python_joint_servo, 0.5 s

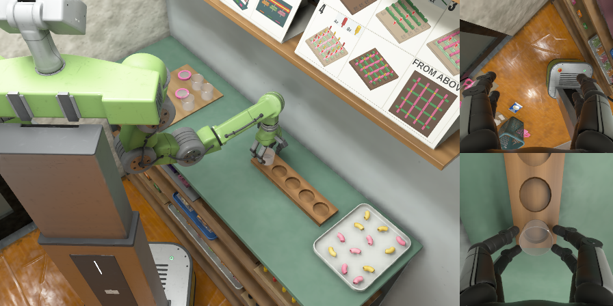R joints 61 -25 79 50 132 132 -60, 270 -539 58, 0 0 -100, -66 76 0, 53, tips 19 -35 146, 18 34 146, -18 34 146, -18 -34 146. L joints 36 -39 64 89 64 -153 118, 316 369 67, 0 0 -100, 0 -100 0, 126, tips 18 74 147, 18 -74 147, -18 -74 147, -18 74 147. Torso joints 724. Base. Camera -760 -451 1333, 63 3 -78, 3 -100 -1
right.servo_j([1.062, -0.439, 1.383, 0.877, 2.300, 2.297, -1.046])
right.gripper.move(0.053)
right.move_thumb(0.019, -0.035, 0.146)
right.move_index(0.018, 0.034, 0.146)
right.move_middle(-0.018, 0.034, 0.146)
right.move_ring(-0.018, -0.034, 0.146)
left.servo_j([0.629, -0.679, 1.121, 1.562, 1.126, -2.674, 2.067])
left.gripper.move(0.126)
left.move_thumb(0.018, 0.074, 0.147)
left.move_index(0.018, -0.074, 0.147)
left.move_middle(-0.018, -0.074, 0.147)
left.move_ring(-0.018, 0.074, 0.147)
torso.move(0.724)
base.move(0.000, 0.000, 0.000)

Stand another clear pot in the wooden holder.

right.servo_j([0.950, -0.460, 1.498, 0.863, 2.199, 2.441, -1.035])
right.gripper.move(0.056)
right.move_thumb(0.019, -0.036, 0.147)
right.move_index(0.018, 0.036, 0.147)
right.move_middle(-0.018, 0.036, 0.147)
right.move_ring(-0.018, -0.036, 0.147)
left.servo_j([0.629, -0.679, 1.121, 1.561, 1.125, -2.674, 2.068])
